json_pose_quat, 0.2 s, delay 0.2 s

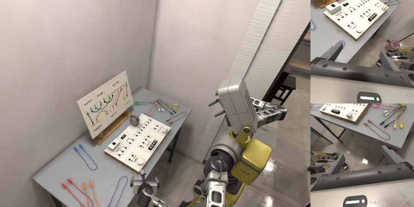R 309 -399 1019, 49 59 -64, 77 -64 0, 110. L 309 399 1018, 49 -59 -64, -77 -64 0, 110. Base. Camera 21 830 1960, 44 -64 -63, -76 -64 12
{"right": {"position": [0.309, -0.399, 1.019], "rotation": [0.180, -0.821, -0.382, -0.384], "gripper": 0.110}, "left": {"position": [0.309, 0.399, 1.018], "rotation": [0.179, 0.821, -0.382, 0.384], "gripper": 0.110}, "base": [0.000, 0.000, 0.000]}

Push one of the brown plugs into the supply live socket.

{"base": [0.036, 0.001, 0.042]}
